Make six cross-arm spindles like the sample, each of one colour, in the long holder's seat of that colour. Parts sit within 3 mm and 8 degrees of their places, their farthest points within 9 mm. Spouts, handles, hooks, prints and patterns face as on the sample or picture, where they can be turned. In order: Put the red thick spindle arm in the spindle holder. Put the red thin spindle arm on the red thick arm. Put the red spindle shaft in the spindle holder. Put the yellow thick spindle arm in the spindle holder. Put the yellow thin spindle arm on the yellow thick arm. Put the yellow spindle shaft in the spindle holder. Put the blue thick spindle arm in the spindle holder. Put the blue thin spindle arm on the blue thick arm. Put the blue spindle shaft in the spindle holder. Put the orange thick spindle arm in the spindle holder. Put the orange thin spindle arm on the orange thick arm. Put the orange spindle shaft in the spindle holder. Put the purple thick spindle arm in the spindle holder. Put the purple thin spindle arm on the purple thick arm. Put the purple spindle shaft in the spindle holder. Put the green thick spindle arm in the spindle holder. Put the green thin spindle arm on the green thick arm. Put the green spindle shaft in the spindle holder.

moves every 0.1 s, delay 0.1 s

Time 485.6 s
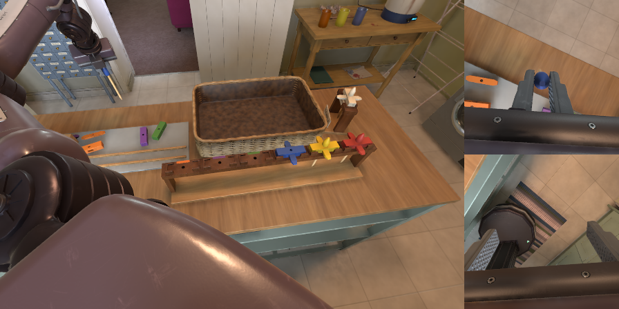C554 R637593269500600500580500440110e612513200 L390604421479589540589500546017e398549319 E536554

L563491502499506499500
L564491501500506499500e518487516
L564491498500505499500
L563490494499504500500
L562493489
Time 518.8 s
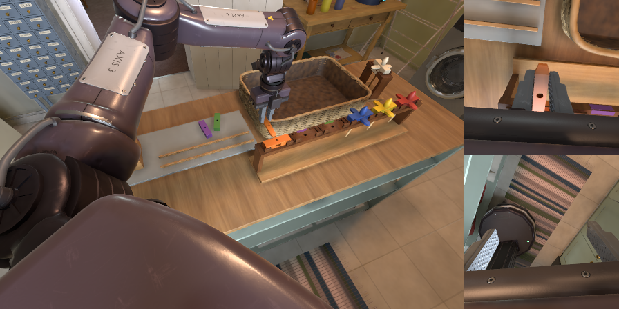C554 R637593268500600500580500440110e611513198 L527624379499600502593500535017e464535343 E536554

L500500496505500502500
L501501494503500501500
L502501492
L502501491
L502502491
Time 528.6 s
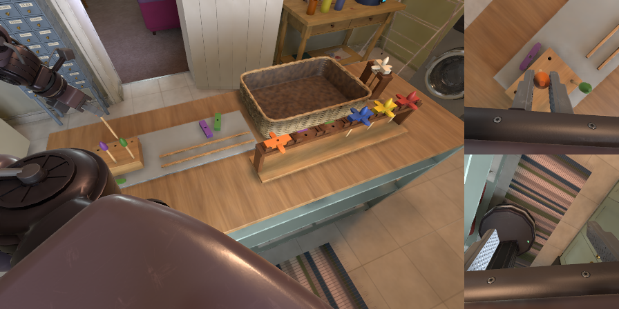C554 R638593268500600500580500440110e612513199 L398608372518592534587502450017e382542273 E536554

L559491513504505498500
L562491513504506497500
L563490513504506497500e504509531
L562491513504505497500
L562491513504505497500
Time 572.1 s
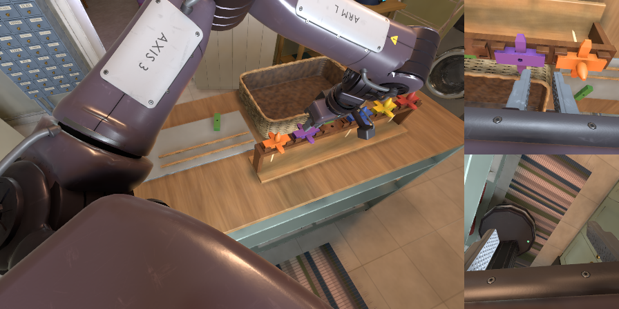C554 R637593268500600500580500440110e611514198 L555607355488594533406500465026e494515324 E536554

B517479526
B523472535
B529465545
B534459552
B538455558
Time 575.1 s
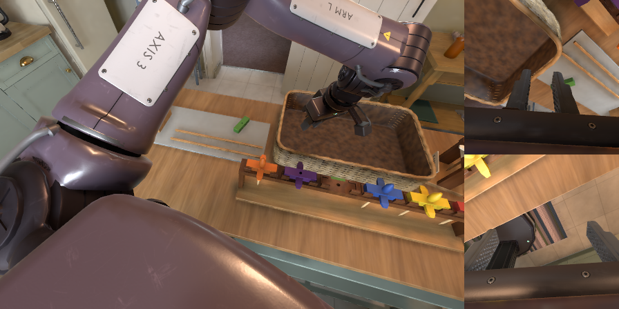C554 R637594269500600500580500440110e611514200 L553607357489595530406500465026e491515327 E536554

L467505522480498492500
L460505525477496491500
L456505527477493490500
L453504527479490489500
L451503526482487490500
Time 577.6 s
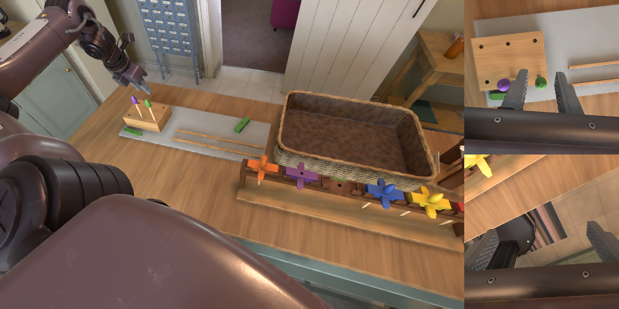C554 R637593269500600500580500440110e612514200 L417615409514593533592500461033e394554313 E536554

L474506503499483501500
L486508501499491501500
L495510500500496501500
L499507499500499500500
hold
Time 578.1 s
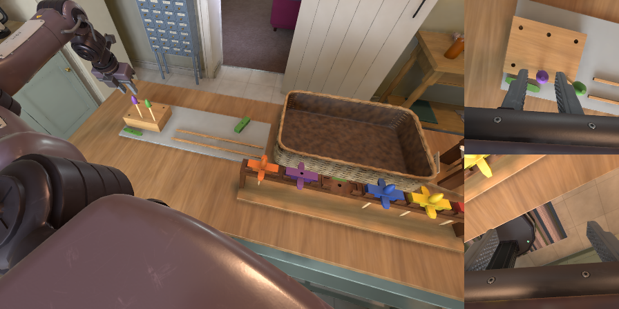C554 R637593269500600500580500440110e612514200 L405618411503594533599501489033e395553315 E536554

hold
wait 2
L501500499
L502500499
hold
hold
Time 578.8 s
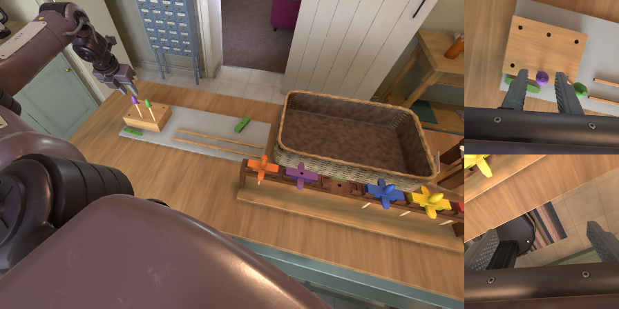C554 R637593269500600500580500440110e612514200 L405620411503594533599501489033e395553315 E536554

hold
L500505497
L501510496500500501500
L500515496
L500518498
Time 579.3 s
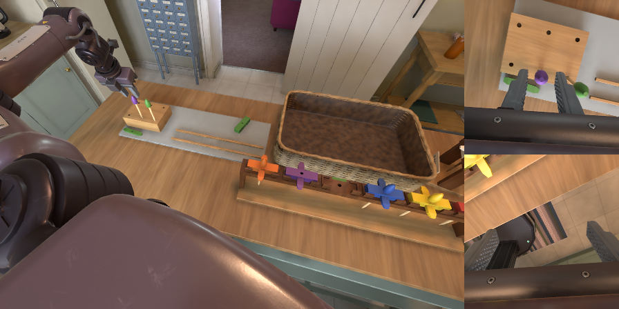C554 R637593269500600500580500440110e612514200 L405622411502594533599502489033e395553315 E536554

L500517498
L500513499501500500500
L500507498
hold
hold
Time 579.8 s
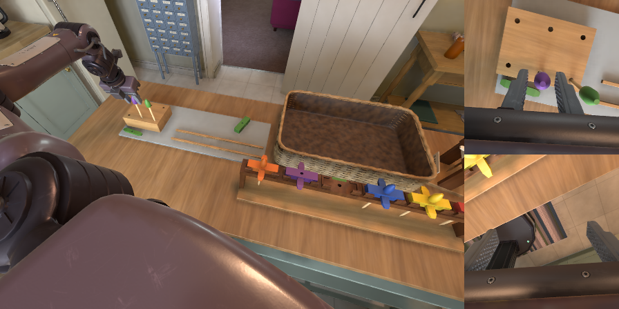C554 R637593269500600500580500440110e612514200 L405629410502594533599502489033e394553314 E536554

L500500499500500500467
L500500499
hold
hold
hold
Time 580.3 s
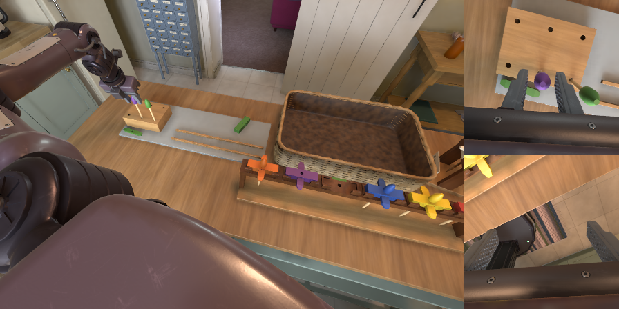C554 R637593269500600500580500440110e612514200 L405629411502594533599502489033e395553315 E536554

hold
hold
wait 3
L500494498
L501486498
L501475499
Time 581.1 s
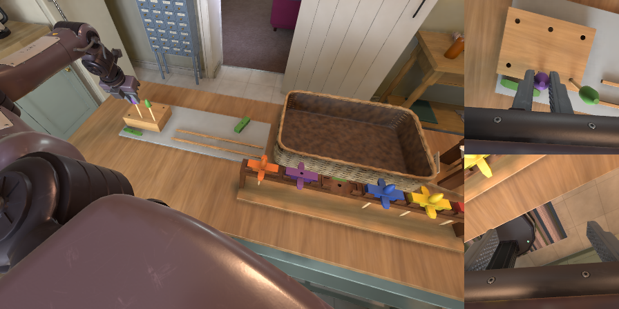C554 R637593269500600500580500440110e612514200 L405628410502594533599502489017e394553314 E536554

L502466499
L505464498
L510467498501500500500
L521476499503500500500
L533485499504500499500
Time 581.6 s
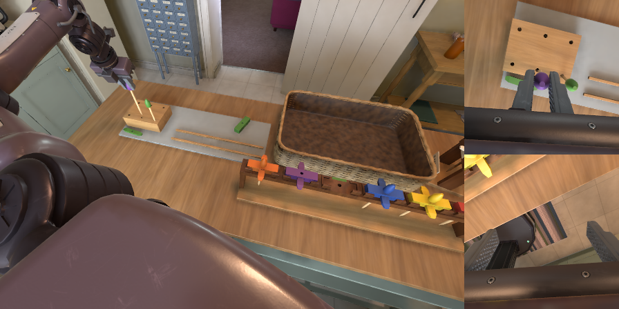C554 R637593269500600500580500440110e612514200 L407612411502594534599502489017e395552315 E536554

L546490498505500499500
L556492498507500499500
L560492497508500499500
L561492496507500499500
L560492494506500499500
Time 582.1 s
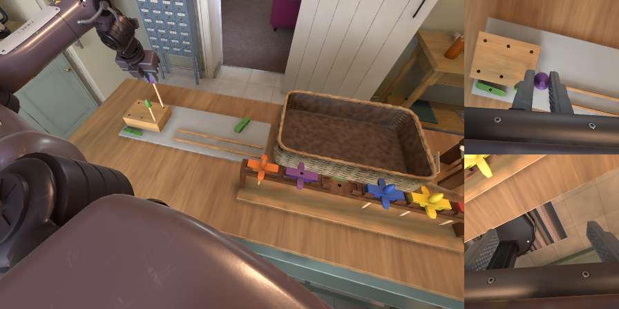C554 R637593269500600500580500440110e612514200 L433605410503590544599502489017e395551316 E536554

L560492491506500499500
L558492486505499499500
L556491482504498499500e522484521
L555491476502497499500e526481523
L553491472501496499500e532479525
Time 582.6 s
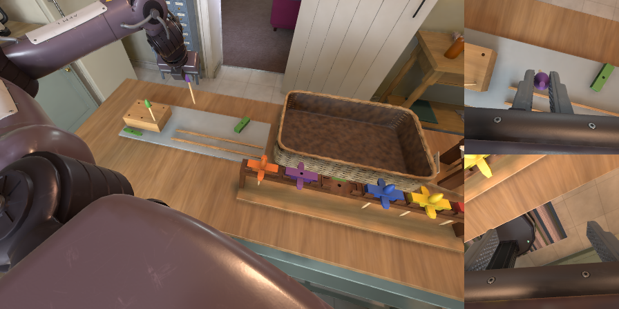C554 R637594269500600500580500440110e612514200 L465601405503585553600502491017e403546325 E536554

L550494467499495500500e536476524
L548494463498495500500e540468521
L545493459497495499500e544462516
L542493457496494499500e547457510
L540494455496493500500e551455505
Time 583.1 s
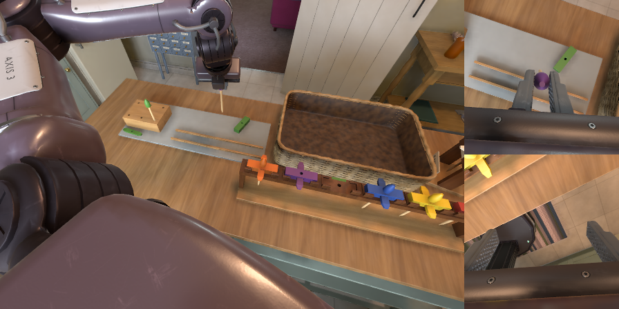C554 R637593269500600500580500440110e611514199 L492596387499586552600501500017e421531335 E536554

L541494455496493500500e555453498
L542494455495494499500e557453489
L542494455495494499500e557454480
L541494455496494499500e555465478
L541494455496494499500e552474477
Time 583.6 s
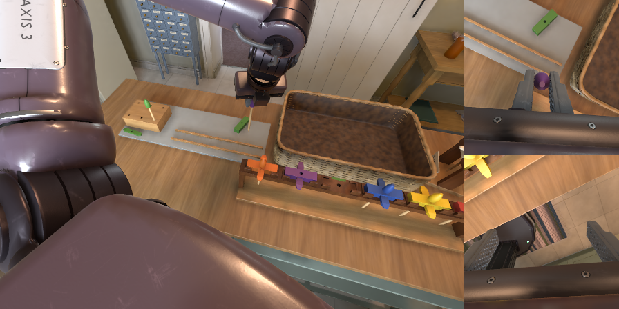C554 R637594269500600500580500440110e611514200 L515593363494589545599501512017e450506332 E536554

L541495456495494498500e549480476
L540495456495494498500e546484474
L538495458496494499500e542493478
L536495461496495499500e538496478
L528497468497496499500e529495478
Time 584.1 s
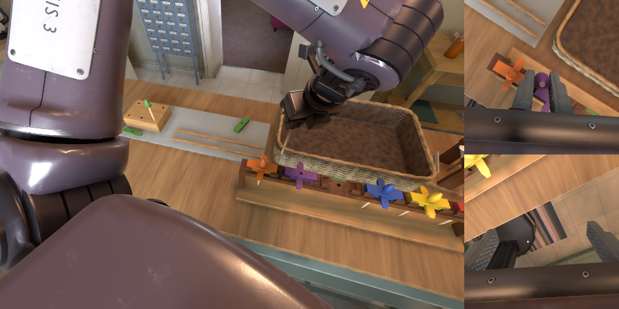C554 R637594269500600500580500440110e611514200 L538589339491592537597501523017e476495319 E536554

L520499477498497499500e521498484
L511504487498498499500e513502493
L503508495499499499500
L499506499
hold
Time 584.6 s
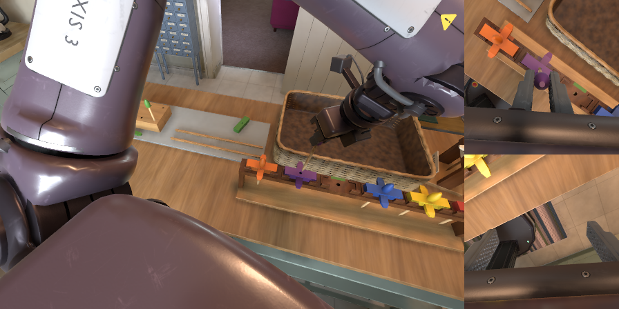C554 R637594269500600500580500440110e611514200 L548590328490594533596500529017e486495313 E536554

hold
hold
hold
L498501500
L497501501
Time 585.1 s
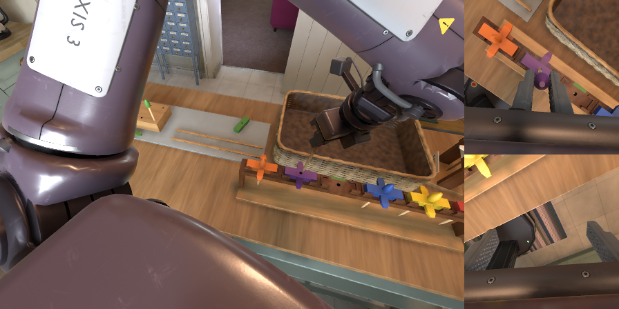C554 R637594269500600500580500440110e611514200 L548590328490594533596500528017e486495312 E536554

L496502501
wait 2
L498500500
hold
L498502500
L499506500498500499500
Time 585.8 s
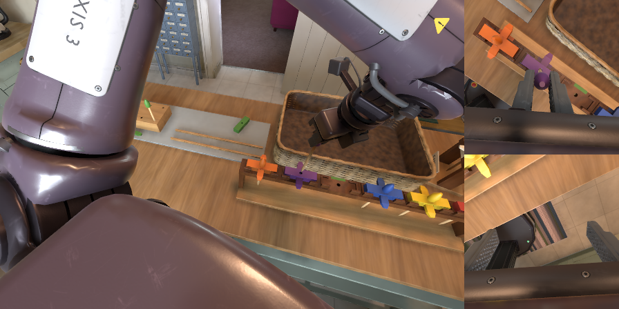C554 R637594269500600500580500440110e611514200 L547591328490594533596500528017e486495313 E536554

L499511500
L498514501
L498517500
L498518499
L498524498499500500500
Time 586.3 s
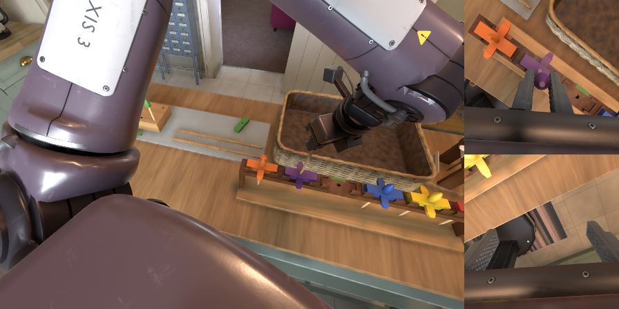C554 R637594269500600500580500440110e611514200 L548596329491594532596500529017e487497315 E536554

L498532499
L499539499
L498544499e516521508
L498541499e515519506
L498532499
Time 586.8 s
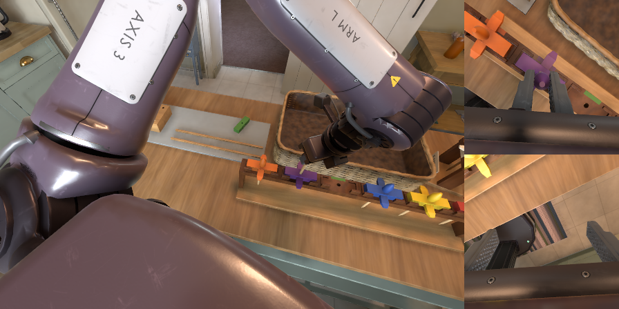C554 R637594269500600500580500440110e611514200 L548612329490594531596500529017e493505319 E536554

L498524499
L498519499
L498516499
L498514500
L498511500
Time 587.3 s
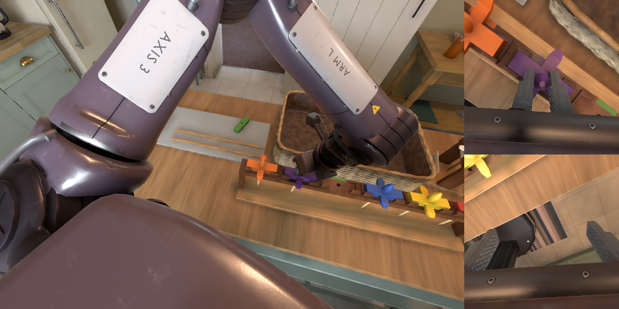C554 R637594269500600500580500440110e611514200 L548624329491595531596500529017e497512321 E536554

hold
hold
hold
hold
L498511500
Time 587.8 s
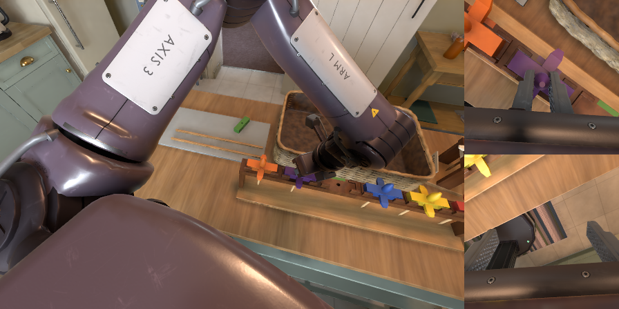C554 R637594270500600500580500440110e611514201 L548624329490594532596500529017e498513322 E536554

L498513500
hold
hold
hold
L498510500
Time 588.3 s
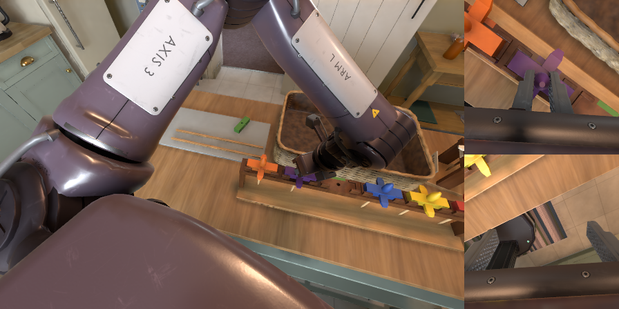C554 R637594270500600500580500440110e612514202 L548624330490594532596500529017e499513322 E536554

L498506500
L498502500
L498499500
L498498499
hold
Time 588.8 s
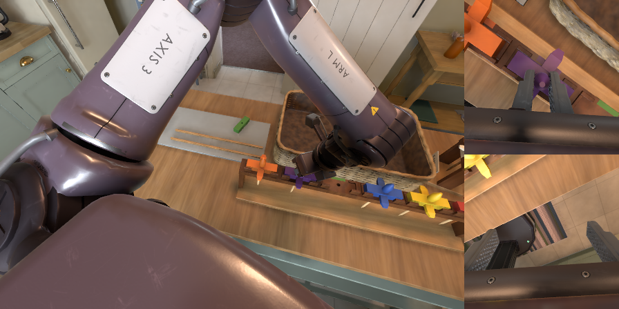C554 R637594269500600500580500440110e611514200 L547624329490595531596501529017e497512321 E536554

L498499499
hold
hold
L499503500
L499505500500500500514
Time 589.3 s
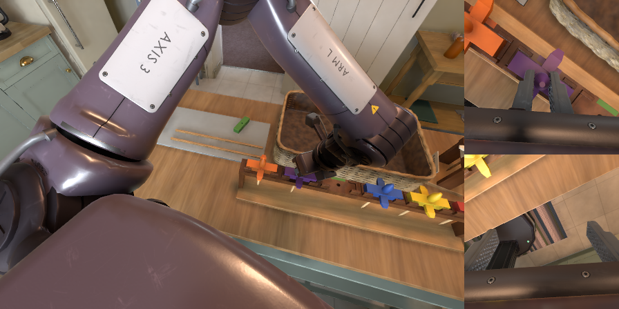C554 R637594269500600500580500440110e611514200 L547623328490595531596500529017e497512321 E536554

hold
hold
hold
L498501500
hold
hold
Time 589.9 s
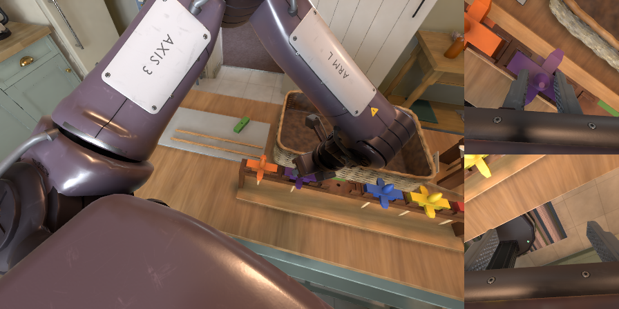C554 R637594269500600500580500440110e611514200 L547625328490595531596501529031e497513321 E536554

hold
L499494499
L499487500
L498478500e492485495
L497472501500498500500e489483494
L494478506499494499500e488489500
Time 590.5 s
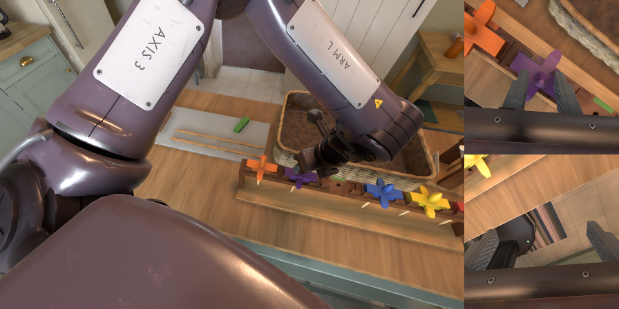C554 R637594269500600500580500440110e611514200 L547619328490595531596500529031e495509320 E536554

L490491512497489499509e488498507
L486505521495482498500e488508515
L482516529494475497500e484518524
L478522536493469495500e476529534
L475525540493465493500
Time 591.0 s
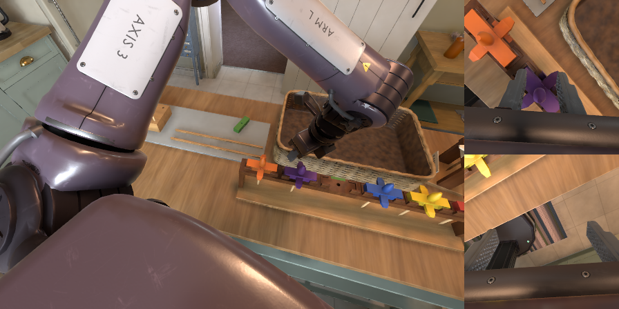C554 R637594269500600500580500440110e611514200 L542615338486597521584500554040e487510327 E536554

L475526541493464492500
L476526541494463491500e465535526
L477525542496463490500e463535522
L477525543498464490500e464535517
L477525544499464490500e466533512
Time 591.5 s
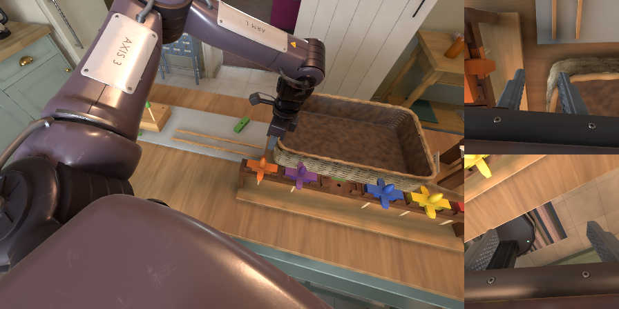C554 R637594269500600500580500440110e611514199 L530629360494600501531500595040e468528342 E536554

L476525545500463490500
L478524546502463489500
L478524546504463490500
L478524546505464491500
L478523545506465491500
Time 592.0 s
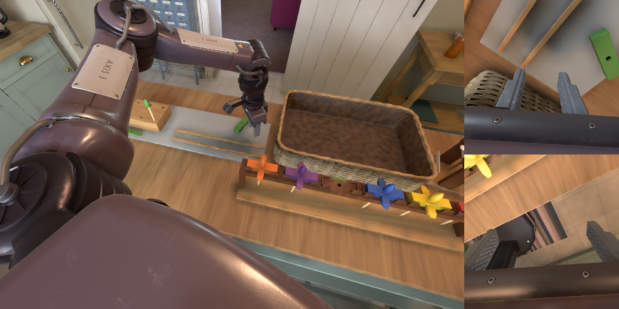C554 R637593269500600500580500440110e611514199 L518642385512599505462500592040e451543346 E536554

L480521540506469492500e492516501
L484517532506475494500
L490510522504483497500
L494506512503490498500
L498503505502495499500
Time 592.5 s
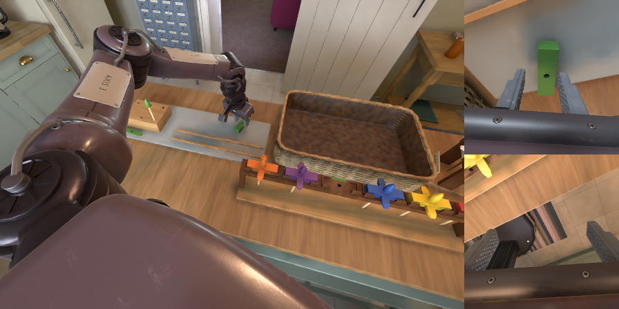C554 R637593269500600500580500440110e612514199 L508652405517596522420500560040e446552346 E536554

hold
hold
hold
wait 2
L501500498
hold
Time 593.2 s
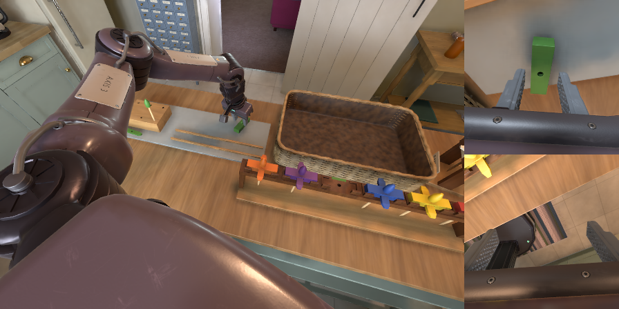C554 R637593269500600500580500440110e611514199 L508653407517596524418500557040e446552346 E536554

hold
hold
L500503500
L500507501
L501511501
L501513502
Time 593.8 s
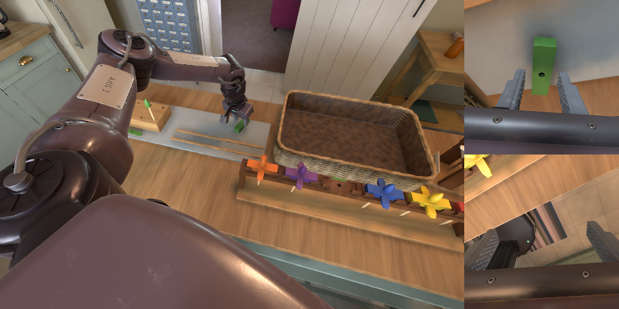C554 R637593269500600500580500440110e611514199 L509654407517596524418500557040e447553346 E536554

L501512502
L501509501
L500505500
hold
hold
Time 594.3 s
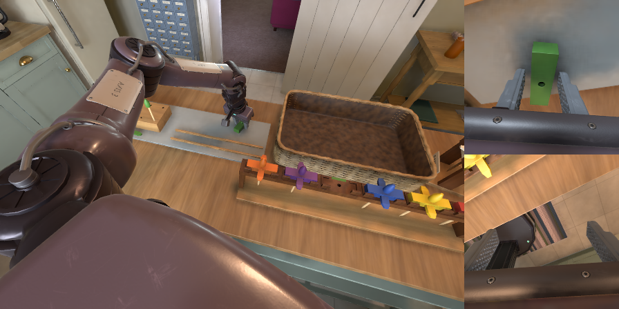C554 R637593269500600500580500440110e611514199 L509660408517596524418500557040e450556346 E536554

L500500498500500500460
hold
hold
hold
hold
hold
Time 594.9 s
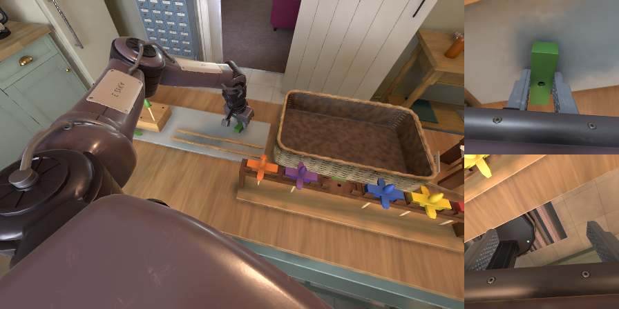C554 R637593269500600500580500440110e611514199 L509660408517596524418500557025e450556346 E536554

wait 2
L498495498
L498489495500501500500
L502481490500503500500
L508475483500506500500
L516469475501509500500e493481500
